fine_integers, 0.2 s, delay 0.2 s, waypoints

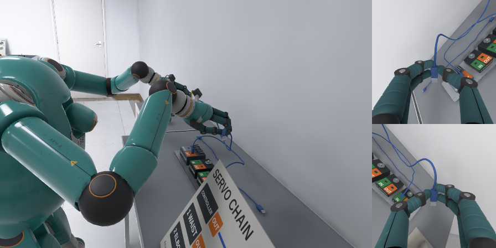R 568 -204 301, 83 17 -53, 50 -62 60, 7, tips 0 -13 145, 12 10 146, -12 12 147. L 564 165 292, 84 -15 -52, -49 -63 -61, 7, tips 0 14 145, 12 -8 146, -12 -11 147. Base. Camera 238 -882 582, 28 90 -34, 96 -28 5
56761,-20404,30097,22223,11905,13455,704,0,-1298,14501,1151,1038,14603,-1151,1195,14654,56417,16543,29155,-22190,11638,-13391,671,0,1398,14535,1152,-822,14613,-1151,-1143,14656,0,0,0

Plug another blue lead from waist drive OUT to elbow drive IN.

56357,-19993,27814,22482,7122,17161,0,0,613,13569,1152,-208,14060,-1151,-344,13976,55933,13330,26734,-22444,6718,-17124,0,0,-573,13603,1151,551,13977,-1152,387,13969,14,12,0
